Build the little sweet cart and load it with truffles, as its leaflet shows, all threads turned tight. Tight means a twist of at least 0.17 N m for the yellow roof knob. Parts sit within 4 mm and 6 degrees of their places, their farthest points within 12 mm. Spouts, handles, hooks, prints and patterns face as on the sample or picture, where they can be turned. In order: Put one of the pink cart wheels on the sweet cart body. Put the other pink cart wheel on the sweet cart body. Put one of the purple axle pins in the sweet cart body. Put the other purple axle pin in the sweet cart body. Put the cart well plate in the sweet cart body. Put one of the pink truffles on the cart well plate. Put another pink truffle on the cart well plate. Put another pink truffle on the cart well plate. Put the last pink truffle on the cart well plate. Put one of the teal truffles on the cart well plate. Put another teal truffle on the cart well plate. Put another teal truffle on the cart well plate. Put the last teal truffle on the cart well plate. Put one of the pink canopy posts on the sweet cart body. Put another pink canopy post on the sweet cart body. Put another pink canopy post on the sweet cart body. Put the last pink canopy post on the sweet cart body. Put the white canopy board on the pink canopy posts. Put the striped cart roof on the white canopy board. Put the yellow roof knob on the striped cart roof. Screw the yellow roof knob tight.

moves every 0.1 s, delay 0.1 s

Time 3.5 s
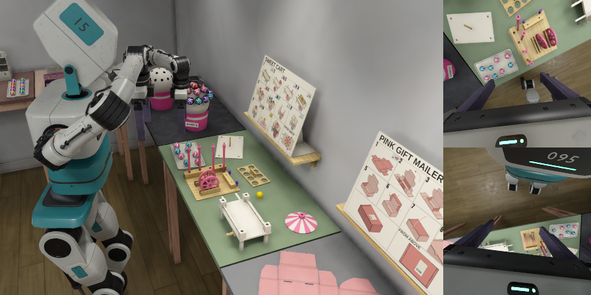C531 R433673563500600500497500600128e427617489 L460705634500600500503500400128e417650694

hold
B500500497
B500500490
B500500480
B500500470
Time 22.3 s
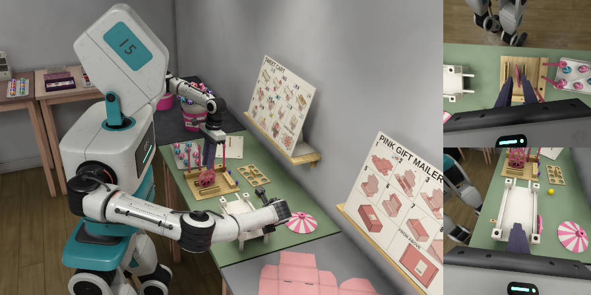C531 R527746521477576561593500536000e485674437 L486737601486598490445500584024e440666658

L501501500
hold
L501504500
L501510500
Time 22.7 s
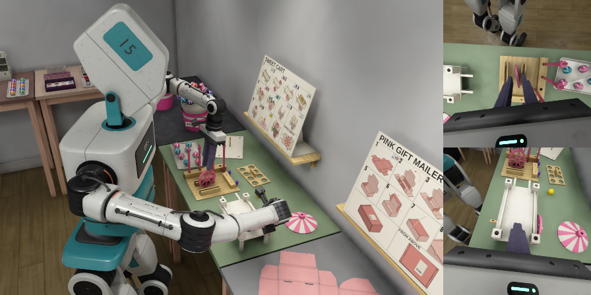C531 R527746521477576561593500536000e485674437 L486737601485598491445500584024e440666658

L501514500500499500500
L500514500
L500510500
hold
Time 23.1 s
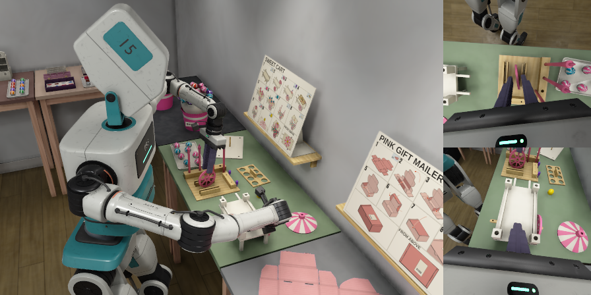C531 R527746521477576561593500536000e485674437 L486742601485598490445500583024e441667658

L501501500
L501500500500500500476
hold
hold
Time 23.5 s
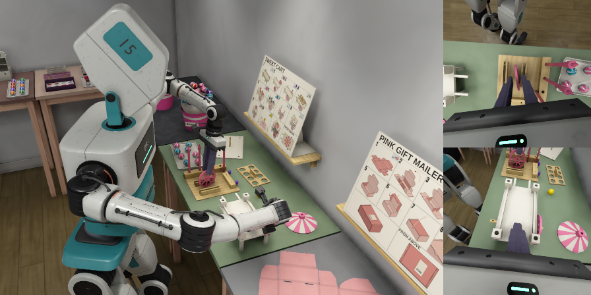C531 R527746521477576561593500536000e485674437 L486743602486598490444500583024e441667658

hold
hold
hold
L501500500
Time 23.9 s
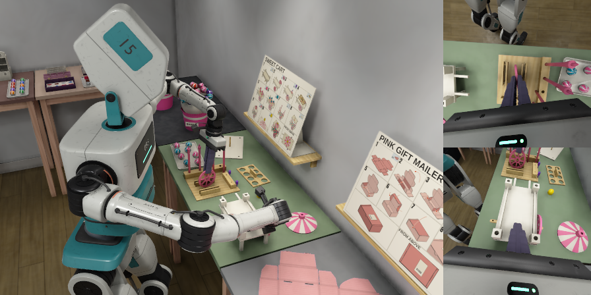C531 R527746521477576561593500536000e485674437 L486743601486598490445500583005e441667658

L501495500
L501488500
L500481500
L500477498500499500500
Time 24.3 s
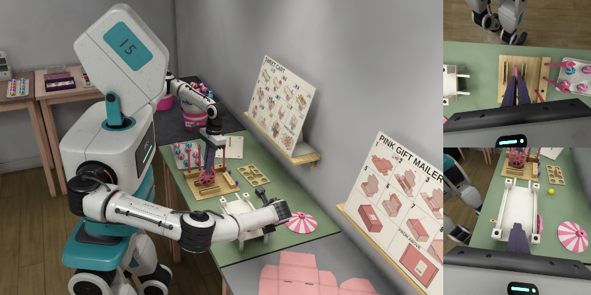C531 R527746521477576561593500536000e485674437 L486741601486599490445500583005e441667658

L499481484500493500500
L498488469500486501500
L498496460500483501500
Re500502500 L499502456500481500500e529497491
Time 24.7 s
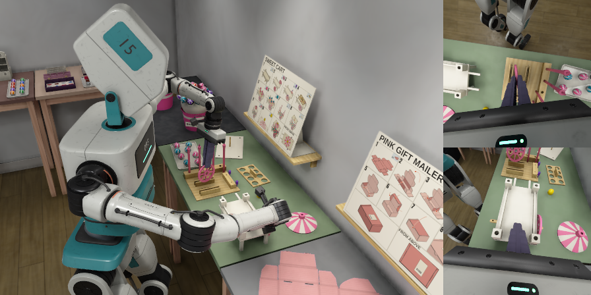C531 R527746521477576560593500536000e485674437 L485733595487599489436500576005e444666657

L500504456500481500500
L502504456499481500500
L503505456499480500500
L505504456499480500500
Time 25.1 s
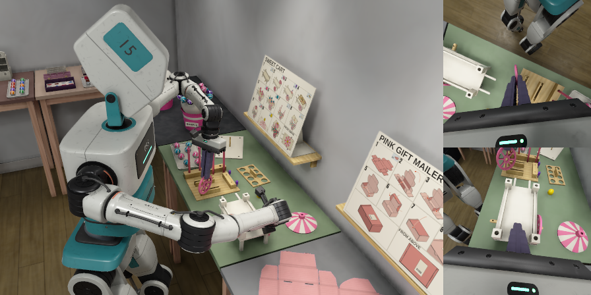C531 R527746521477576561593500536000e485674437 L485734575491599486417500555005e459665652

L507504457499481500500
L509504457499481500500
L510504458499480500500
L512503458500480500500
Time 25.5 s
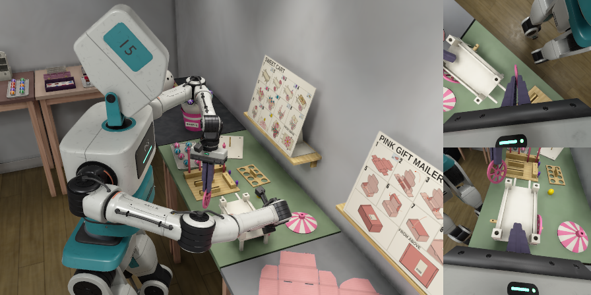C531 R527746521477576560593500536000e485674437 L488735556495599484404500529005e476666640

L513503458500481500500e532499461
L515504458499481500500e527499461
L517504459499480500500
L518504460499480500500
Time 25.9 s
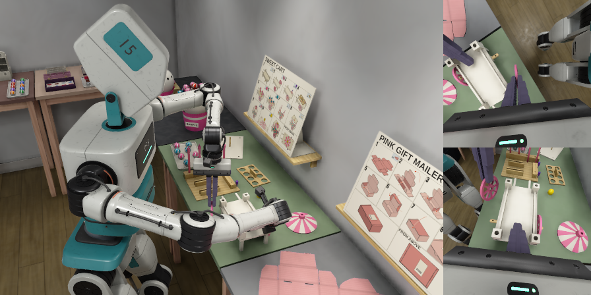C531 R527746521477576561593500536000e485674437 L493737537500599483400500499005e490666623

L519504460500481499500
L518505462500482499500
L512512474499487500500
L507517489499493500500
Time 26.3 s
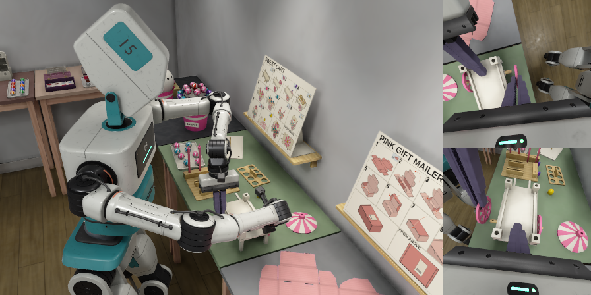C531 R527746521477576561593500536000e485674437 L501739519505599484405500470005e499668604

L503512498
L501504500
hold
hold
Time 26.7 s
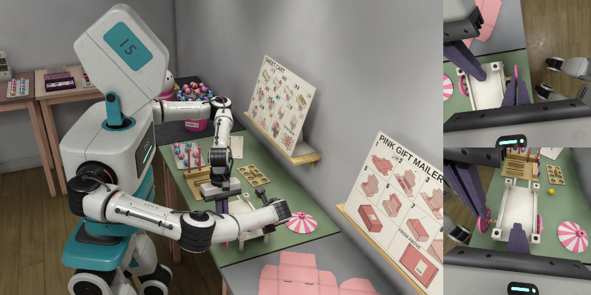C531 R527746521477576560593500536000e485674437 L502743516506599484407500464005e499671602

hold
hold
L502503500
L504505501
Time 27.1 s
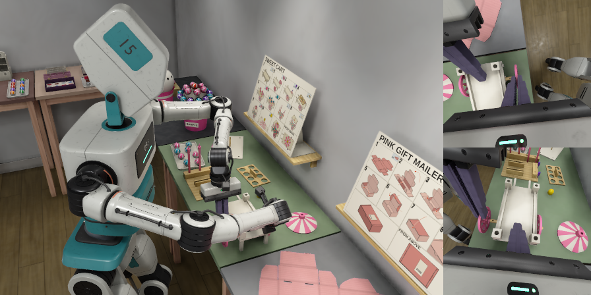C531 R527746521477576561593500536000e485674437 L502743516506599484407500464005e499671602

L507503502
L510501504
L512500505
L514500505e499496505
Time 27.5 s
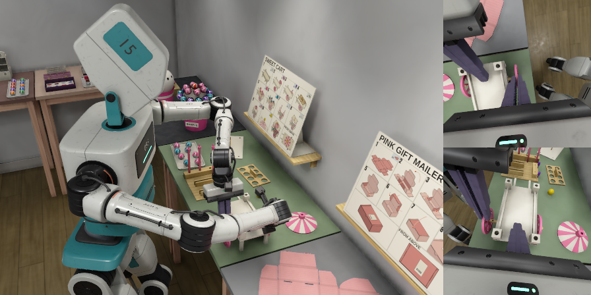C531 R527746521477576561593500536000e485674437 L505745517506599484407500464005e499671602

L516501505
L512501504
L507502503
hold
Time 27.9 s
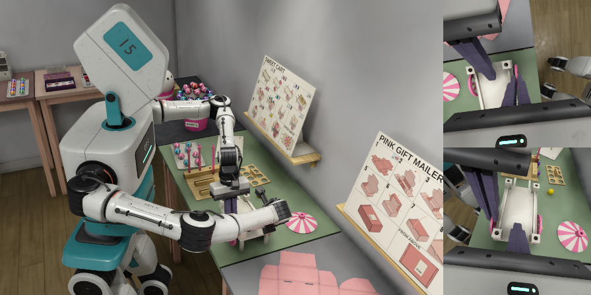C531 R527746521477576561593500536000e485674437 L510744519506599484407500464005e499670604

hold
L501501500500500500513
hold
hold
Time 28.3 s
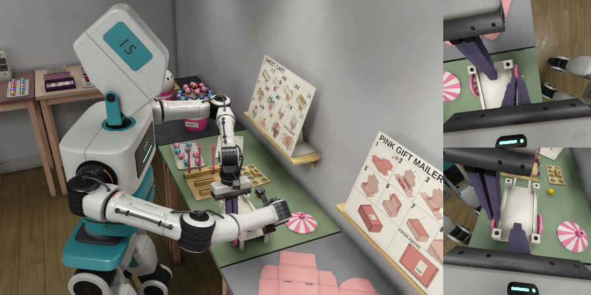C531 R527746521477576561593499536000e485674437 L511744519506599484407500464005e499670604

L501501500
L501496500
L500486500
L501482507501496500506
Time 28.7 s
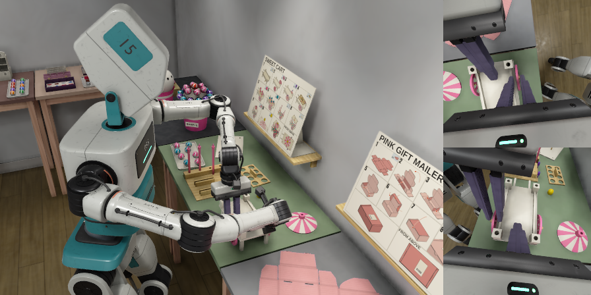C531 R527746521477576561593500536000e485674437 L511744519506599484407500464018e499670604

L503484518503490502500
L504491528504485503500
L503498534504483504500
L504501536503483504500
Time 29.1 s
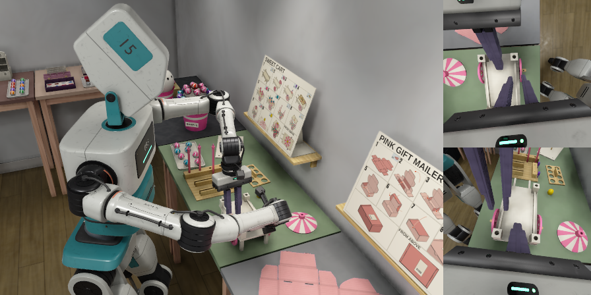C531 R527746521477576561593500536000e485674437 L512737526506599488412499452024e497666609

L504502535503483504500e491497522
L504502535504483505500e491497519
L504502536504483505500e490498520
L503503536504482505500e489499520
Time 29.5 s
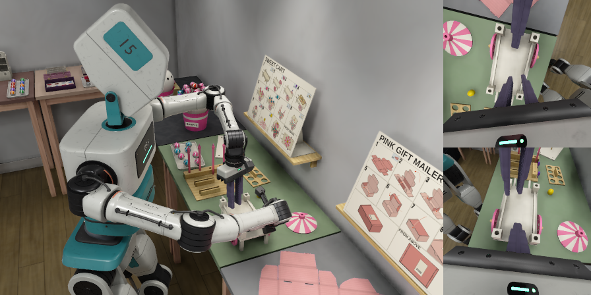C531 R527746521477576561593500536000e485674437 L513738542502600494428497430024e493666618

L504502535503482505500e489500519
L504502534503483505500e488500519
L504502535503483505500e488500517
L503502535503483505500e487500518
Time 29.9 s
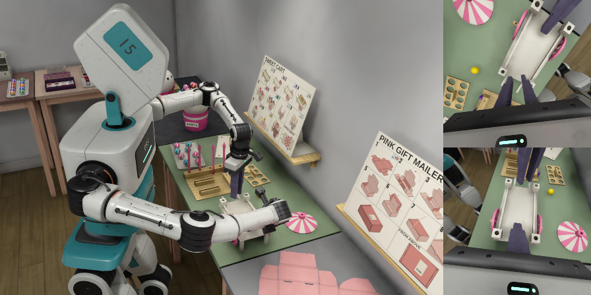C531 R527746521477576561593500536000e485674437 L515738558495600498450496414024e488665627

L503502535503483505500e487501517
L504502535503483505500e488501515
L503502534502483505500e487500515
L503502534502483505500e488500513
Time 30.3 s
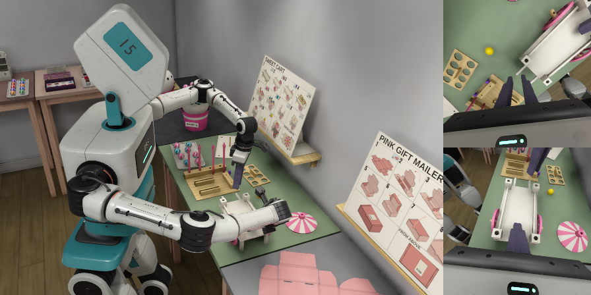C531 R527746521477576561593500536000e485674437 L516739573488599500475497403024e482666635

L503502534502482505500e488500512
L504502534501482505500e488500512
L504502533501483505500
L504507531501484505500
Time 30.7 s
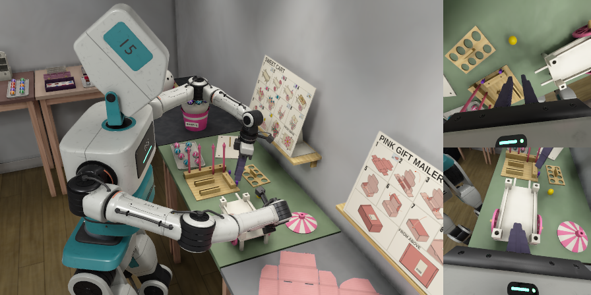C531 R527746521477576561593500536000e485674437 L517740588480598497503498400024e475666641

L503516528501484506500
L502522520501487504500
L501523509500492502500
L501517502
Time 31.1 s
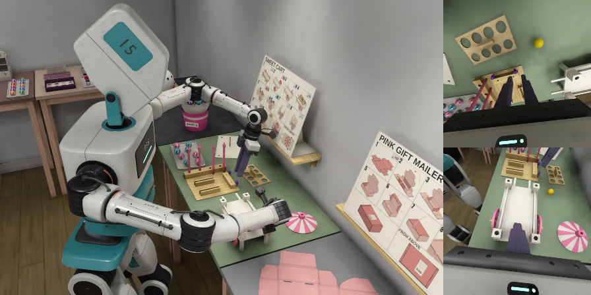C531 R527746521477576561593500536000e485674437 L519746600474596493526500403024e473668643

L501508500
hold
hold
hold
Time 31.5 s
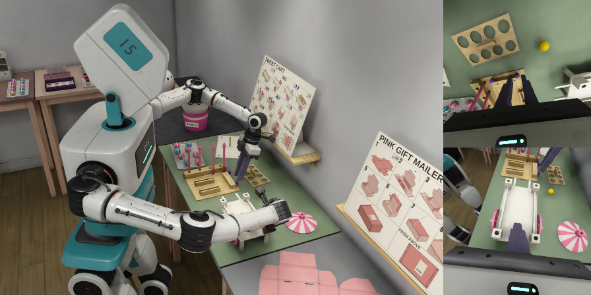C531 R527746521477576561593500536000e485674437 L519750601474596492528500404024e473670643

hold
L501507500
L501514500
L500516500
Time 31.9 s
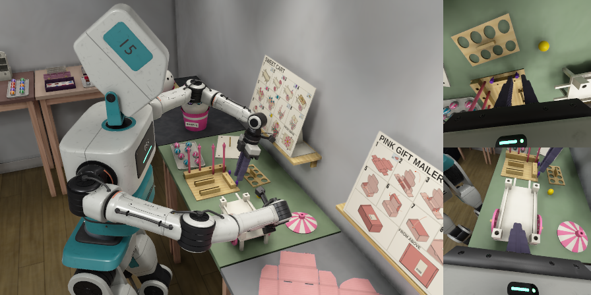C531 R527746521477576561593500536000e485674437 L519751601474596492528500404024e473670643

L500513500
hold
L501502500
L501500500500500500476
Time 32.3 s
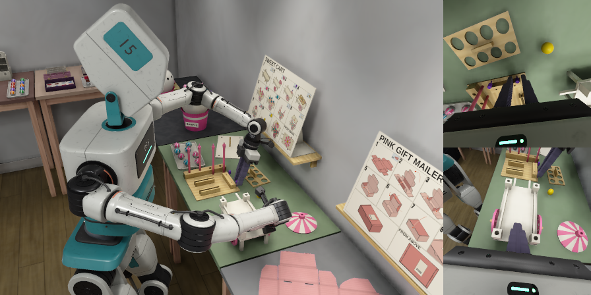C531 R527746521477576561593500536000e485674437 L518756601474596492528500404024e473672642

hold
hold
hold
hold
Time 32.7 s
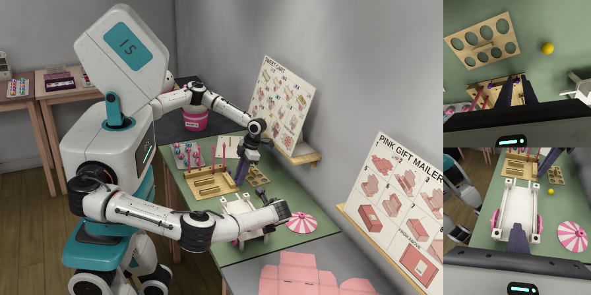C531 R527746521477576561593500536000e485674437 L519756601474596492528500404024e473672642

hold
L501499500
L501488500
L501477497
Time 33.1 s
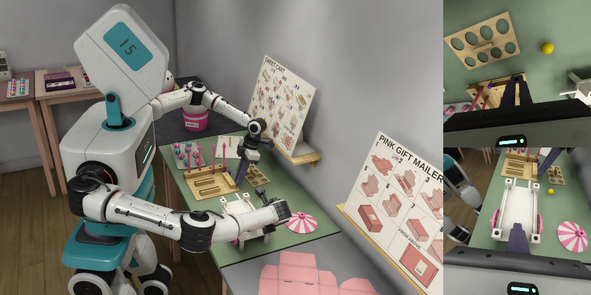C531 R527746521477576561593500536000e485674437 L519756601474596492528500404010e473672642

L506476485500499500500e507491495
L511480472e517492486
L515486462501499501500e524495478
L518490456500498500500e527497473
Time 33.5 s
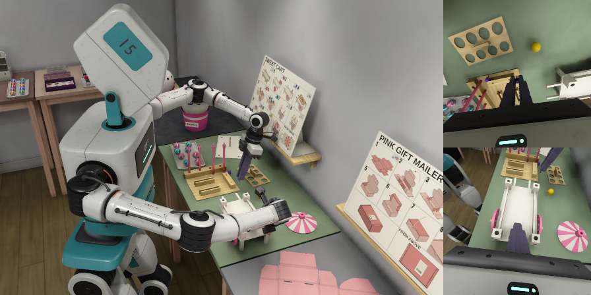C531 R527746521477576561593500536000e485674437 L521746594474596492529500404010e476669640

L519492454
L518492454499499500500
L518492454500498500500
L518492454
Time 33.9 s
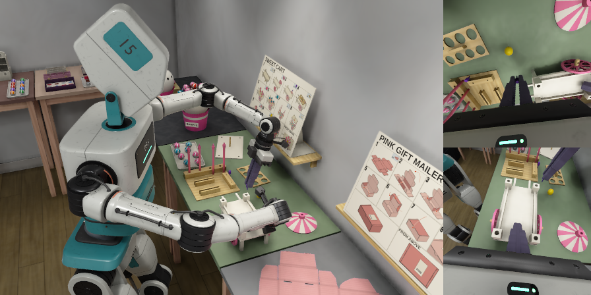C531 R527746521477576561593500536000e485674437 L529742574474596492531500405010e488668626

L518492454
L519493454499498500500e517495460
L519493455
L519492455500499499500
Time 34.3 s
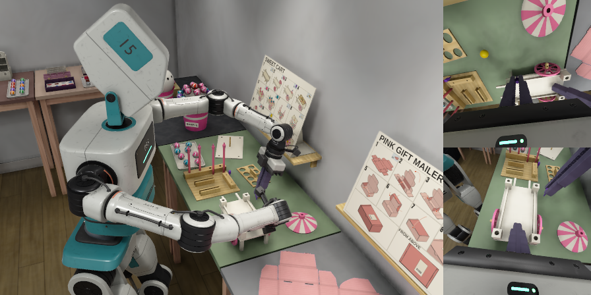C531 R527746521477576561593500536000e485674437 L536738554473596491533500406010e498667608

L517493456500499499500
L516497460500498499500
L511507475
L505514490
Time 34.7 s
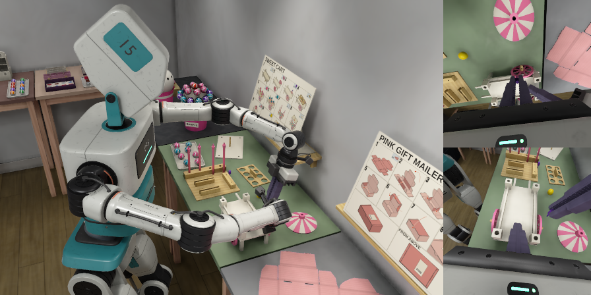C531 R527746521477576561593500536000e485674437 L544735535474596490535500407010e502667586

L502511499
hold
hold
hold
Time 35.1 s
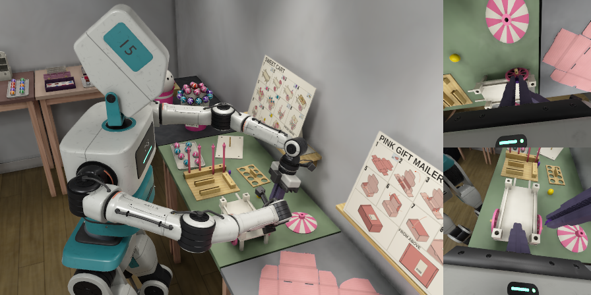C531 R527746521477576561593500536000e485674437 L545739532474596490536500407010e502669583

hold
hold
L500506500
L499512500
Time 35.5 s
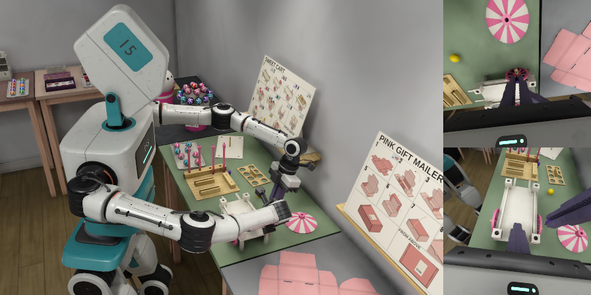C531 R527746521477576561593500536000e485674437 L545739532474596490536500407010e502669583

L499514500
L499513500
L500511500
L501509500
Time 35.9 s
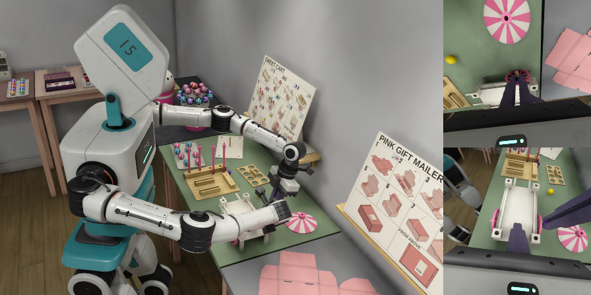C531 R527746521477576561593500536000e485674437 L544744532474596490536500407010e502672583

L501509500
L500510500
hold
hold
